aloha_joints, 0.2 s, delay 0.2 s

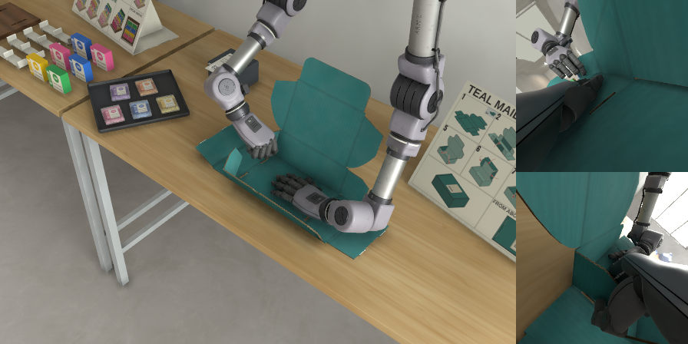R joints -25 3 87 -139 75 63, 157 -96 844, -1 0 -100, -21 98 1, 0, tips 18 34 109, 21 50 109, 5 44 63, -12 43 56, -28 40 51. L joints -8 4 36 -107 71 29, 167 71 767, -3 -41 -91, 10 90 -42, 31, tips 56 -103 74, 30 -144 96, 5 -154 101, -20 -145 97, -44 -121 85. Torso joints 681. Base. Camera 1032 788 1915, -52 -53 -67, -72 70 0
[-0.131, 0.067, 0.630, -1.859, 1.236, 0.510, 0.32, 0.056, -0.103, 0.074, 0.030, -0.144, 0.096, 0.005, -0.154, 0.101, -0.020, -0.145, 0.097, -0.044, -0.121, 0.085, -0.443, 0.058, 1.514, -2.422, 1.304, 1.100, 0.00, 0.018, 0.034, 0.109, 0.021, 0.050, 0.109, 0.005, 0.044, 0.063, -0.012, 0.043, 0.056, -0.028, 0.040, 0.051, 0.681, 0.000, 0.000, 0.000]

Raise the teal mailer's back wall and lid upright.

[-0.145, 0.063, 0.661, -1.916, 1.174, 0.554, 0.16, 0.054, -0.105, 0.074, 0.028, -0.130, 0.109, 0.005, -0.142, 0.113, -0.019, -0.134, 0.107, -0.044, -0.121, 0.087, -0.347, 0.040, 1.334, -2.454, 1.281, 0.971, 0.00, 0.015, 0.047, 0.103, 0.020, 0.040, 0.103, 0.005, 0.044, 0.063, -0.012, 0.043, 0.056, -0.027, 0.040, 0.051, 0.679, 0.000, 0.000, 0.000]
